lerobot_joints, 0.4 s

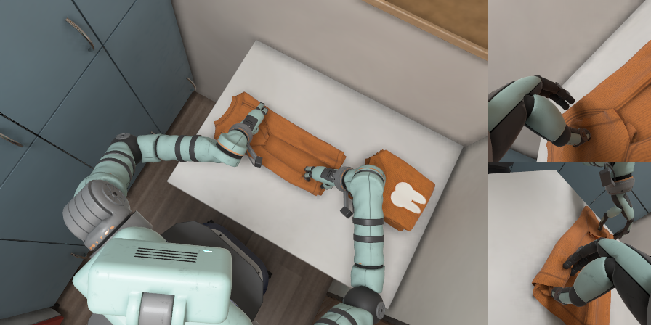R joints 50 27 -34 84 107 -100 -23, 482 -60 31, -3 -1 -100, -14 99 0, 31, tips 13 18 104, 18 61 105, 3 60 106. L joints 28 34 -37 117 22 -101 96, 511 181 41, 31 6 -95, -92 -23 -32, 44, tips 12 -11 104, 18 -68 105, 4 -68 105. Torso joints 233. Base. Camera 189 -42 1146, 18 15 -97, 66 -75 0
{"right_j1.pos": 49.6, "right_j2.pos": 27.4, "right_j3.pos": -33.7, "right_j4.pos": 84.2, "right_j5.pos": 107.3, "right_j6.pos": -99.8, "right_j7.pos": -23.0, "right_grip.pos": 38, "right_thumb_x.pos": 12.6, "right_thumb_y.pos": 17.5, "right_thumb_z.pos": 104.1, "right_index_x.pos": 18.1, "right_index_y.pos": 61.0, "right_index_z.pos": 104.8, "right_middle_x.pos": 2.9, "right_middle_y.pos": 60.4, "right_middle_z.pos": 105.6, "left_j1.pos": 28.4, "left_j2.pos": 34.2, "left_j3.pos": -37.1, "left_j4.pos": 117.5, "left_j5.pos": 21.6, "left_j6.pos": -100.7, "left_j7.pos": 95.8, "left_grip.pos": 55, "left_thumb_x.pos": 12.5, "left_thumb_y.pos": -11.0, "left_thumb_z.pos": 104.2, "left_index_x.pos": 17.6, "left_index_y.pos": -67.8, "left_index_z.pos": 105.2, "left_middle_x.pos": 3.6, "left_middle_y.pos": -67.5, "left_middle_z.pos": 105.5, "t1.pos": 233.4, "forward.pos": 0.0, "left.pos": 0.0, "turn_left.pos": 0.0}

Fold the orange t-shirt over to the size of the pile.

{"right_j1.pos": 49.6, "right_j2.pos": 27.4, "right_j3.pos": -33.6, "right_j4.pos": 84.1, "right_j5.pos": 107.3, "right_j6.pos": -99.8, "right_j7.pos": -23.1, "right_grip.pos": 35, "right_thumb_x.pos": 12.6, "right_thumb_y.pos": 19.5, "right_thumb_z.pos": 105.1, "right_index_x.pos": 18.1, "right_index_y.pos": 60.8, "right_index_z.pos": 104.8, "right_middle_x.pos": 3.9, "right_middle_y.pos": 58.4, "right_middle_z.pos": 105.5, "left_j1.pos": 28.9, "left_j2.pos": 34.3, "left_j3.pos": -36.5, "left_j4.pos": 116.9, "left_j5.pos": 22.7, "left_j6.pos": -100.2, "left_j7.pos": 95.2, "left_grip.pos": 51, "left_thumb_x.pos": 12.5, "left_thumb_y.pos": -14.0, "left_thumb_z.pos": 104.2, "left_index_x.pos": 17.6, "left_index_y.pos": -65.8, "left_index_z.pos": 105.2, "left_middle_x.pos": 3.6, "left_middle_y.pos": -64.5, "left_middle_z.pos": 105.5, "t1.pos": 233.4, "forward.pos": 0.0, "left.pos": 0.1, "turn_left.pos": 0.0}
